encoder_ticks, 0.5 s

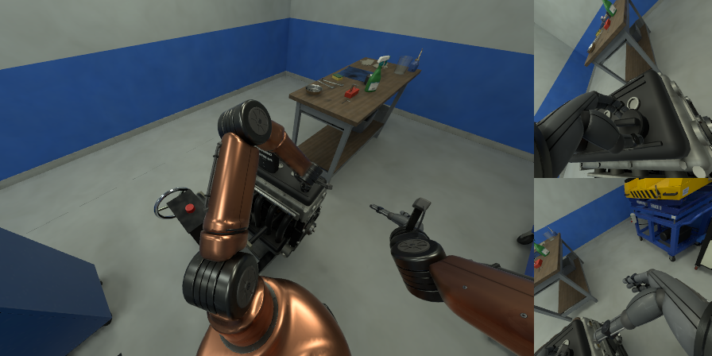R joints -48 15 -20 141 47 -31 48, 439 -2 1186, 53 72 -45, 63 -69 -35, 81, tips 13 -10 103, 18 89 104, 3 90 105, -11 90 102. L joints 27 42 19 112 62 -42 -62, 523 291 966, 0 0 -100, -84 -55 0, 41, tips 14 -11 105, 20 -66 105, 4 -65 105, -8 -34 49. Torso joints 218. Camera 35 55 1604, 46 46 -76, 71 -71 0
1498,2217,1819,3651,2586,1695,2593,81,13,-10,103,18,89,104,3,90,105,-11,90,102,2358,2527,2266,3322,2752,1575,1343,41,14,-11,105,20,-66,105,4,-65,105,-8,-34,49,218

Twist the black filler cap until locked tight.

1497,2217,1819,3652,2587,1694,2592,81,13,-10,103,18,89,104,3,90,105,-11,90,102,2441,2496,2227,3278,2479,1988,1100,26,16,-57,86,18,-41,98,4,-42,96,-8,-36,47,218
